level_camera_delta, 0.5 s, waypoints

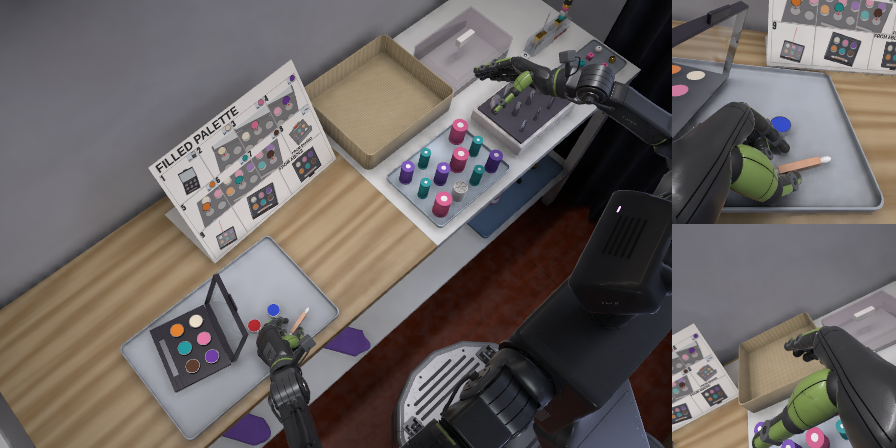R 350 1084 899, -83 52 -20, -19 7 98, 96, tips 15 -12 123, 21 106 124, 4 106 125, -13 107 122, -28 104 102. L -85 1360 443, 37 72 58, 84 0 -54, 13, tips 15 -27 124, 15 -66 125, 6 -43 75, -10 -40 66, -22 -39 59. Base. Camera 1378, 1 89 46, 100 -1 0

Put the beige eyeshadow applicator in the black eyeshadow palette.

R501500499500500500500 L503501499500499500494t500495500i500505500m500500500r500500500l500500500 B500500500
